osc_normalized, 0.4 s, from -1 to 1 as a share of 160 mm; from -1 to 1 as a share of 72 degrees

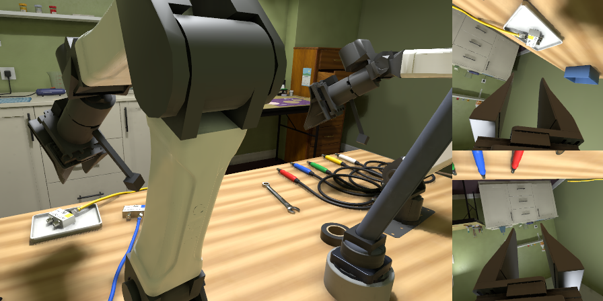R 325 -270 173, 81 24 -54, -27 96 1, 41. L 392 324 141, 73 19 -66, -35 93 -11, 44. Camera -194 421 363, 76 -58 -31, -60 -80 2

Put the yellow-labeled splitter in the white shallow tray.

[-0.001, 0.000, -0.002, -0.001, 0.001, 0.000, -0.11, -0.011, 0.000, 0.004, 0.000, 0.000, 0.000, -0.17]
